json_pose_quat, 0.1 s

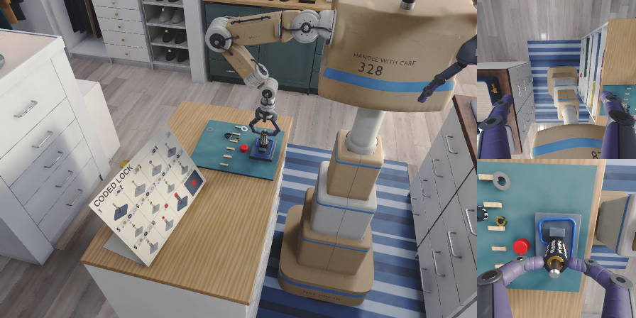R 11 -398 103, -2 -2 -100, 3 100 -2, 30, tips 0 -25 130, 0 22 131. L 396 82 616, 1 0 -100, 0 -100 0, 126, tips 0 75 146, 0 -74 147. Base. Camera 1119 -258 1062, -69 -16 -70, -22 98 -1
{"right": {"position": [0.011, -0.398, 0.103], "rotation": [0.008, -0.015, -1.000, 0.012], "gripper": 0.030, "thumb": [0.000, -0.025, 0.130], "index": [0.000, 0.022, 0.131]}, "left": {"position": [0.396, 0.082, 0.616], "rotation": [0.000, -1.000, 0.001, -0.006], "gripper": 0.126, "thumb": [0.000, 0.075, 0.146], "index": [0.000, -0.074, 0.147]}, "base": [0.000, 0.000, 0.000]}

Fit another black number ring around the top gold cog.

{"right": {"position": [0.012, -0.399, 0.107], "gripper": 0.036, "thumb": [0.000, -0.029, 0.130], "index": [0.000, 0.025, 0.131]}}
